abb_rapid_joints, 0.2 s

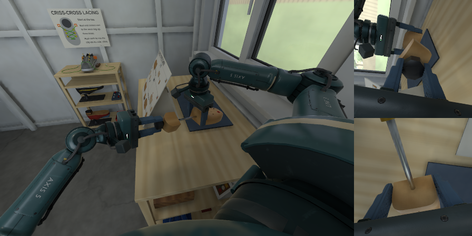R joints 82 80 -76 115 -91 98 -49, 380 -384 885, 0 -5 -100, 99 -11 1, 69. L joints 49 4 -57 91 -91 47 -129, 400 -217 928, -11 -97 -22, 0 22 -98, 32. Torso joints 291. Base. Head -39 39. Camera 96 -54 1230, 60 -49 -63, -63 -78 0
T_ROB_R: MoveAbsJ [82.2,79.6,-76.3,115.2,-91.3,97.6,-48.6], vmax, fine, tool0;
T_ROB_R: g_MoveTo 69.1;
T_ROB_L: MoveAbsJ [48.9,4.2,-56.8,91.5,-90.7,46.9,-129.2], vmax, fine, tool0;
T_ROB_L: g_MoveTo 32.3;
Set_torso [290.8];
Set_base [0.0,0.0,0.0];
Set_head [-38.9,39.1];

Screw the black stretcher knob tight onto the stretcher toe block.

T_ROB_R: MoveAbsJ [82.4,79.5,-76.2,115.2,-91.1,97.9,-48.6], vmax, fine, tool0;
T_ROB_R: g_MoveTo 59.5;
T_ROB_L: MoveAbsJ [49.1,4.4,-57.1,91.5,-90.2,46.9,-153.1], vmax, fine, tool0;
T_ROB_L: g_MoveTo 0.0;
Set_base [0.0,-0.1,0.0];
